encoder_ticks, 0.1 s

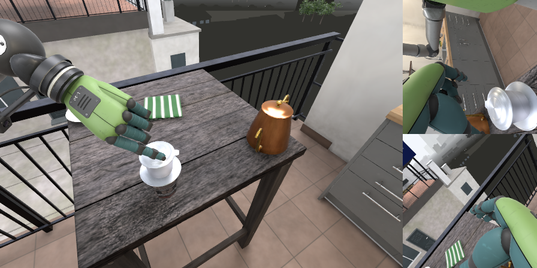R joints 82 41 -18 121 77 -88 111, 438 -116 458, 19 94 -30, 98 -21 -5, 96, tips 15 -12 123, 21 106 124, 4 106 125, -13 107 122, -28 104 102. L joints 5 93 19 133 142 -64 -90, 335 212 203, 50 -33 -80, 50 86 -4, 72, tips 15 12 123, 15 -106 124, 6 -44 74, -10 -40 66, -21 -39 60. Camera 128 27 457, 69 23 -69, 32 -95 0
2985,2512,1845,3430,2924,1041,3310,96,15,-12,123,21,106,124,4,106,125,-13,107,122,-28,104,102,2111,3109,2268,3558,3659,1323,1028,72,15,12,123,15,-106,124,6,-44,74,-10,-40,66,-21,-39,60

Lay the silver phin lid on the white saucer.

2985,2512,1844,3430,2924,1041,3310,96,15,-12,123,21,106,124,4,106,125,-13,107,122,-28,104,102,2101,3106,2259,3559,3648,1331,1019,67,15,7,124,15,-102,125,6,-44,74,-10,-40,66,-21,-39,59
